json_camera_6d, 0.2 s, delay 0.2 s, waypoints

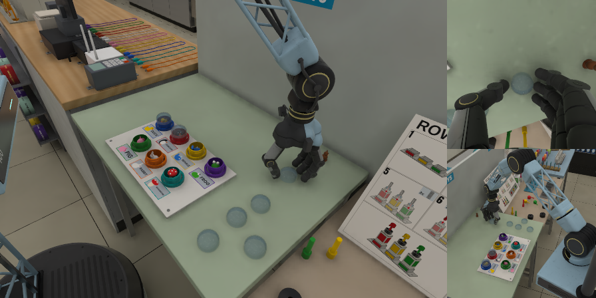R 182 58 738, 1 76 65, 98 -14 15, 49, tips 0 -37 176, 30 35 178, 0 35 178, -30 34 178. Base. Camera 548, 2 -76 -65
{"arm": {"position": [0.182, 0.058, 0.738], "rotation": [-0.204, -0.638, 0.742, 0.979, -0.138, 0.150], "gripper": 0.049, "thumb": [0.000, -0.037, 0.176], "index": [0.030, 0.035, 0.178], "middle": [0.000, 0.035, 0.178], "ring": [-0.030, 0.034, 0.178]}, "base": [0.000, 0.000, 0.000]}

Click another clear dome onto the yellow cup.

{"arm": {"position": [0.182, 0.062, 0.741], "rotation": [-0.204, -0.639, 0.742, 0.979, -0.141, 0.147], "gripper": 0.029, "thumb": [0.000, -0.031, 0.175], "index": [0.030, 0.031, 0.178], "middle": [0.000, 0.031, 0.178], "ring": [-0.030, 0.031, 0.177]}, "base": [0.000, 0.000, 0.000]}
